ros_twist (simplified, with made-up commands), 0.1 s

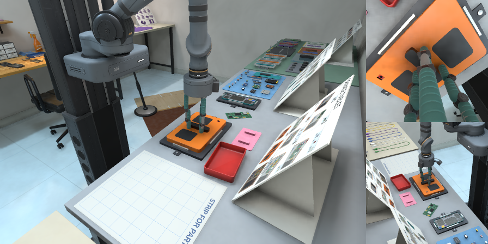R 450 70 44, -1 0 -100, 0 -100 0, 48. Base. Camera 800 -539 488, -48 71 -52, 83 55 -2

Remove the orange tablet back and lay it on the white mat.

twist: {linear: {x: 0.000, y: 0.000, z: 0.000}, angular: {x: 0.00, y: 0.00, z: 0.00}}
gripper: {position: 0.008}
cmd_vel: {linear: {x: 0.000, y: 0.000}, angular: {z: 0.00}}
